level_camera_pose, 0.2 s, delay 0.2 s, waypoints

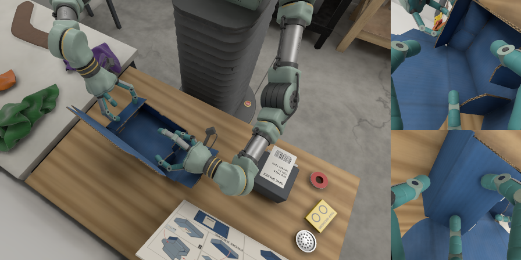R -255 621 379, 29 93 -22, 75 -36 -55, 75, tips 0 -46 147, 40 22 146, -40 22 146. L -95 623 254, -83 15 54, 53 51 68, 99, tips 0 57 147, 50 -29 146, -48 -32 147. Base. Camera 731, -1 90 43, 100 1 0
R436655345529593478575464445075t500500500i500500500m500500500 L476656314417515554553551568099t500500500i500500500m500500500 B500500500

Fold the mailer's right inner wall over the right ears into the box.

R438662343536590474572456447077t500499500i499502500m499502500 L476661314418516555555546570120t500504500m464515490
